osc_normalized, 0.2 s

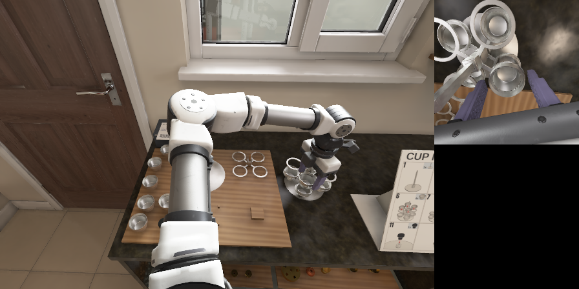R 574 -415 104, 1 0 -100, -100 -3 -1, 64. Base. Head -15 43. Camera 250 -22 635, 71 -19 -68, -26 -97 0

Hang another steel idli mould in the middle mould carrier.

[-0.001, -0.001, -0.003, 0.000, 0.000, 0.000, -0.16, 0.000, 0.000, 0.000, 0.000, 0.000]
